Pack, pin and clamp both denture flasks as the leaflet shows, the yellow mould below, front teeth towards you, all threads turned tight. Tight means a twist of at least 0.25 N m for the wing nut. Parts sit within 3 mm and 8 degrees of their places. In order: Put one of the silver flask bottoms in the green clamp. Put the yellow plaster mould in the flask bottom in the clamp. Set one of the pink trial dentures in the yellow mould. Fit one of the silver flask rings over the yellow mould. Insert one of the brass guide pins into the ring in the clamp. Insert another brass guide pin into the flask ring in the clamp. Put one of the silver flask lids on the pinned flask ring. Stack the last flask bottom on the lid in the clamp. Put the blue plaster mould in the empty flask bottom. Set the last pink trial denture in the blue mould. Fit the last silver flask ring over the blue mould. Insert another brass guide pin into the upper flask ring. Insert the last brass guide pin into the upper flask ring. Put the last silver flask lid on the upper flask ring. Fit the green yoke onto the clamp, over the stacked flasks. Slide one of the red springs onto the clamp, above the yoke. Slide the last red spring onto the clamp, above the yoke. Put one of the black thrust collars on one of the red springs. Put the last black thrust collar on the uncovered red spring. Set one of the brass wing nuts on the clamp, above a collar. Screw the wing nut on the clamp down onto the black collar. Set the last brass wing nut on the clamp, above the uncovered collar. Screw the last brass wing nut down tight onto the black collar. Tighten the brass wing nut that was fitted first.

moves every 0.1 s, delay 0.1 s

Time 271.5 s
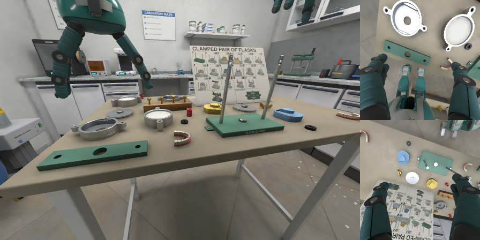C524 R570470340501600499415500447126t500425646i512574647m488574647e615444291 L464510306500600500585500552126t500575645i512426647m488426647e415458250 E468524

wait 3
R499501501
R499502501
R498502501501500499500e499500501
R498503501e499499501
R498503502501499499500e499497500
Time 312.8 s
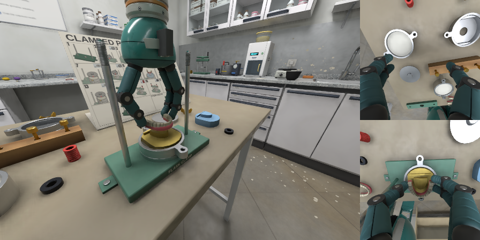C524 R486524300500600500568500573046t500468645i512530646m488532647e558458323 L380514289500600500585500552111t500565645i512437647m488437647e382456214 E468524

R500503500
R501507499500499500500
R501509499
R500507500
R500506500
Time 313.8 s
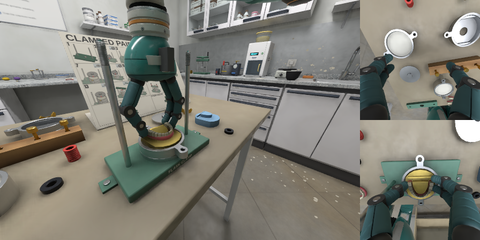C524 R487529300500600500568500573046t500468645i512530646m488532647e557461323 L380514289500600500585500552111t500565645i512437647m488437647e382456214 E468524

hold
Rt500504499i500498500m500496499
Rt500501500i500500501m500500501
Rt500498500i500502500m500501500
R500501500t500497500i500503500m500503500
Rt500496500i500504500m500504500
Rt500494500i500508500m500506500
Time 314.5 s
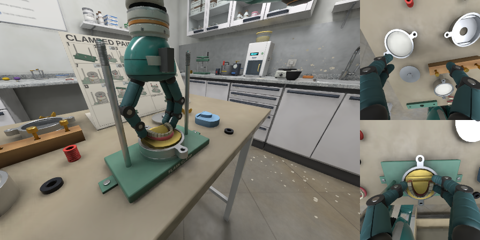C524 R487529299500600500568500574051t500465645i512532646m488534647e557461323 L380514289500600500585500552111t500565645i512437647m488437647e382456214 E468524

Ri500508500
Ri500505500
hold
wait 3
R500494500
R500487500
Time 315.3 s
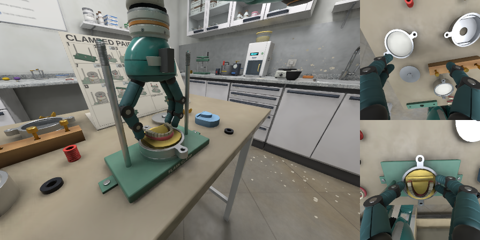C524 R487529299500600500568500573062t500460645i512539646m488540647e557461323 L380514289500600500585500552111t500565645i512437647m488437647e382456214 E468524

R500478500
R500471500
R500465500
R500463500
R500462500e501478496
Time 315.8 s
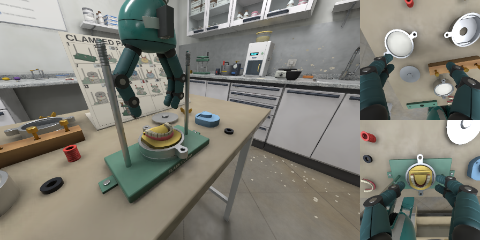C524 R487516300500600500568500574062t500460645i512539646m488540647e558455322 L380514289500600500585500552111t500565645i512437647m488437647e382456214 E468524

R500462500
R500462500
R501462500
R502464502500502500500
R505467506500505500500
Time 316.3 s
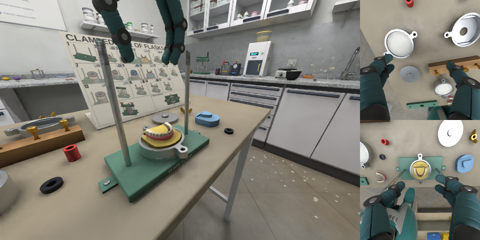C524 R487495300500600500568500573062t500460645i512539646m488540647e559444320 L380514289500600500585500552111t500565645i512437647m488437647e382456214 E468524

R514479515500513500500
R523492525500521499500
R533505534499528500500e538502494
R539514539499531500500e544503491
R543520539500527500500
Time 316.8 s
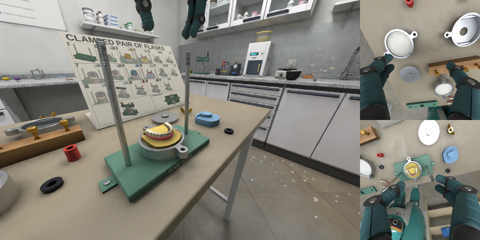C524 R497486310500600500587501549063t500460645i512539646m488540647e570441317 L380514289500600500585500552111t500565645i512437647m488437647e382456214 E468524

R544524538501520499500 L499501499
R545527536500515499500 L493503497500504500500
R545528534500511500500 L485507495500508500500
R546528532501508500500 L476512492500513500500
R546528532501507500500 L470516490500516500500
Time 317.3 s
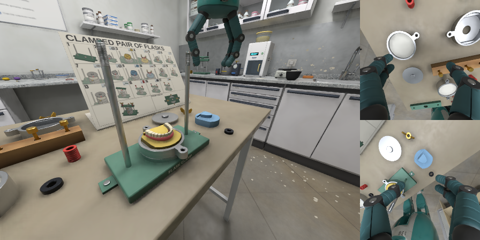C524 R521500330500600499599500514063t500460645i512539646m488540647e593446310 L377516288500600500588500547111t500565645i512437647m488437647e381457213 E468524

R542526529500506500500 L470520490500515500500
R536522526500505500500 L475522492500513500500
R526516519501504500500 L485519495500509500500
R517511512501503499500 L493514498
R509505505 L498508500
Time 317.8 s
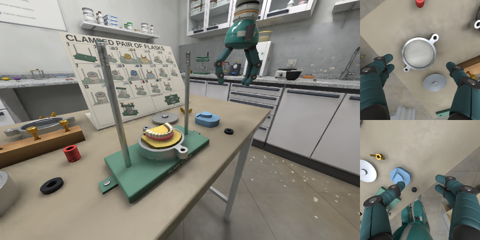C524 R542513345499600499600501503063t500460645i512539646m488540647e604449304 L364526284501600500597499523111t500565645i512437647m488437647e380463211 E468524

hold
L500500500
hold
hold
hold
L500509500500501500500
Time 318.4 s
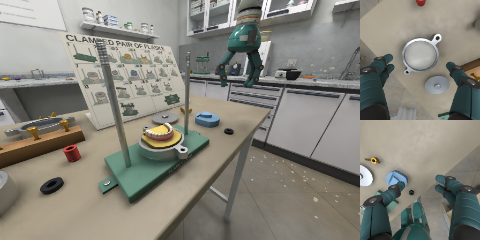C524 R544514346500600500600500502063t500460645i512539646m488540647e605449303 L363528284500600500597500523111t500565645i512437647m488437647e380464211 E468524

L500518500
L500523500
L500522500
L500517500
L500510500
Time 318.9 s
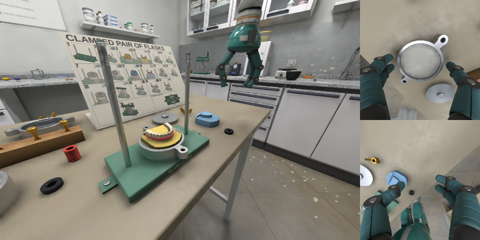C524 R544514346500600500600500502063t500460645i512539646m488540647e605449303 L363538284500600500597500522111t500565645i512437647m488437647e380468211 E468524

hold
L500501500
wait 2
Lt500494500i500504500m500504500
hold
Lm500504500
Li500504500m500504500
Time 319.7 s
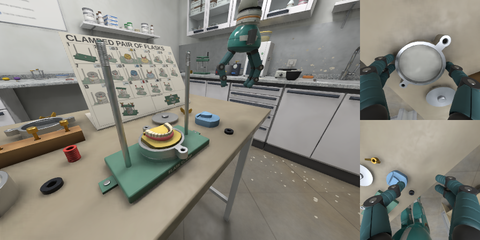C524 R544514346500600500600500502063t500460645i512539646m488540647e605449303 L363539284500600500597500522101t500559645i512441647m488441647e380469212 E468524

Lt500499500i500504500m500504500
Lt500498500i500504500m500504500
Lt500497500i500504500m500504500
Lt500497500i500504500m500504500
Lt500497500i500504500m500504500
Lt500497500i500504500m500504500
Lt500501500i500504500m500504500
Lt500502500i500499500m500504500
Lt500495500i500503500
Lt500482500i500512500m500511500
L500500500t500472498i500520499m500519499
Lt500471498i500522499m500522499
Lt500470497i500524498m500525498
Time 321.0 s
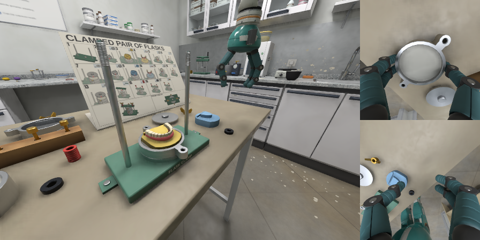C524 R544514346500600500600500502063t500460645i512539646m488540647e605449303 L363539284500600500597500522086t500553645i512450647m488450647e380469211 E468524

hold
Lm500524498
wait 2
L500495500
L501489500
L504480501500499500500
L510475503500497500500
L524471508500494500500e502482502
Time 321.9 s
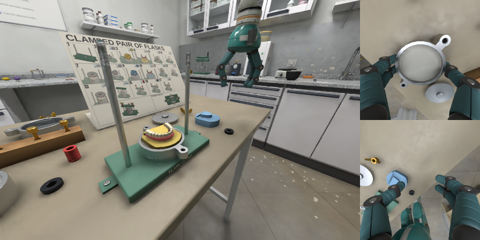C524 R544514346500600500600500502063t500460645i512539646m488540647e605449303 L364535284500600500597500523086t500553645i512450647m488451647e380467211 E468524

L537469513500490500500
L547471515500488500500
L553474516500488500500
L555475515500488500500
L555475515500488500500
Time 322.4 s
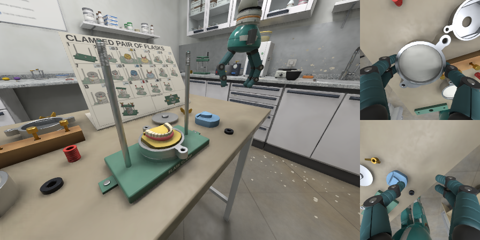C524 R544514346500600500600500502063t500460645i512539646m488540647e605449303 L384520290500600500592500540086t500553645i512450647m488451647e382459215 E468524

L555476514500488499500
L555475513500487499500
L554474512500485500500e518483521
L555473511500484500500e521481522
L556474510500483500500
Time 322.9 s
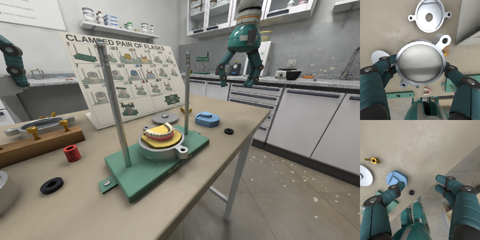C524 R544514346500600500600500502063t500460645i512539646m488540647e605449303 L414506297500600500579500562086t500553645i512450647m488451647e390451227 E468524

L556476509500481499500
L557479509500479499500
L558483510500478500500
L559489509500476500500
L560494509501474500500
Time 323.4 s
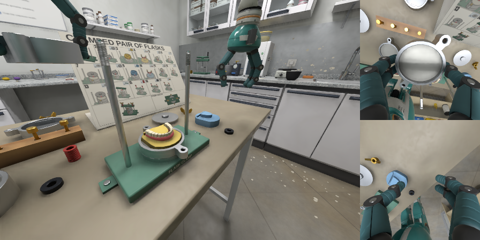C524 R544514346500600500600500502063t500460645i512539646m488540647e605449303 L446494303500600500551500586086t500553645i512450647m488451647e406443240 E468524

L560501507501472500500
L559506505500472499500
L552511500500475499500
L544516494501482500500e525499510
L533527485500494500500e512505506
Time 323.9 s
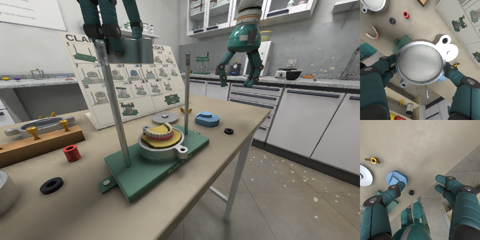C524 R544514346500600500600500502063t500460645i512539646m488540647e605449303 L478495305500600500504500600086t500553645i512450647m488451647e426440252 E468524

L524537479500506499500
L514544482500513499500
L507542489500515500500
L502533495500510500500
L501521498500504500500
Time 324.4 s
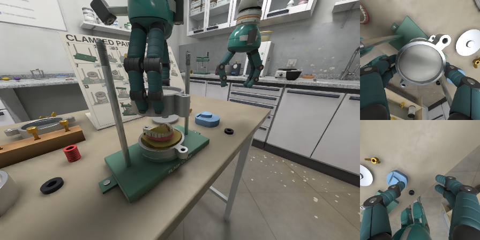C524 R544514346500600500600500502063t500460645i512539646m488540647e605449303 L490515297500600500513500599086t500553645i512450647m488451647e429448255 E468524

L500510500
hold
hold
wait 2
L500503500
L500507501
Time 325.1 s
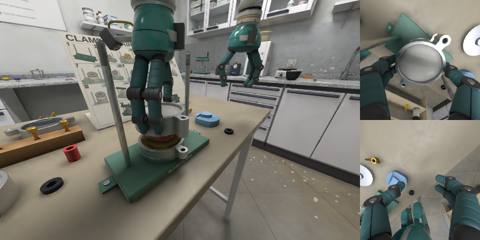C524 R544514346500600500600500502063t500460645i512539646m488540647e605449303 L490521297500600500516500599086t500553645i512450647m488451647e428451256 E468524

L501508500
L501507500
L500510500
L499512500
L499509500
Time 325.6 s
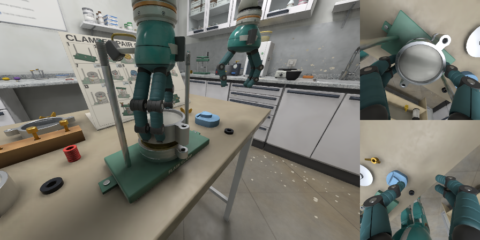C524 R544514346500600500600500502063t500460645i512539646m488540647e605449303 L490526297500600500516500599086t500553645i512450647m488451647e429454256 E468524

L500505500
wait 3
L500501500t500485500i500512500m500512500
Lt500501500i500500501m500500501
Lt500502500i500499500m500499500
Lt500502500i500497500m500497500
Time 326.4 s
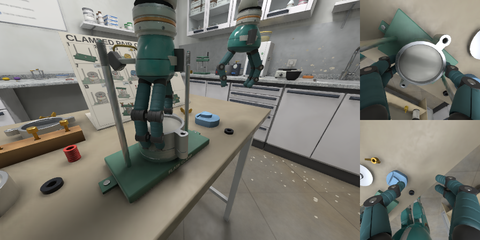C524 R544514346500600500600500502063t500460645i512539646m488540647e605449303 L490529297500600500516500599089t500555645i512449647m488450647e429456256 E468524

Lt500503500i500497500m500497500
Lt500507500i500492500m500492500
Lm500492500
Lt500503500
hold
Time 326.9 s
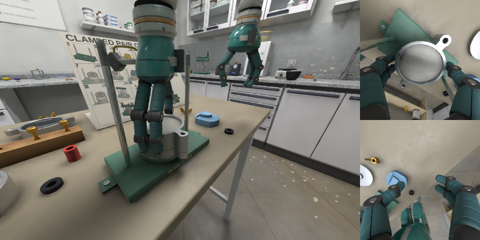C524 R544514346500600500600500502063t500460645i512539646m488540647e605449303 L490529297500600500516500599104t500562645i512441647m488441647e429456256 E468524

hold
L500500500
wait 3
L500496500
L500491500
L500485500
L500482500
L500484500
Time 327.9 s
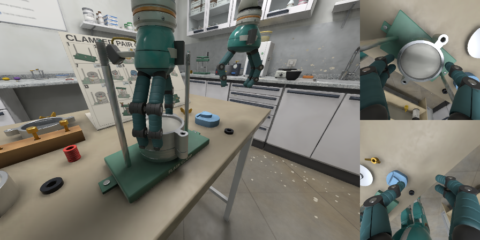C524 R544514346500600500600500502063t500460645i512539646m488540647e605449303 L490525297500600500516500599104t500561645i512440647m488440647e428454256 E468524

L500489499
L500494500
L500498500
hold
hold
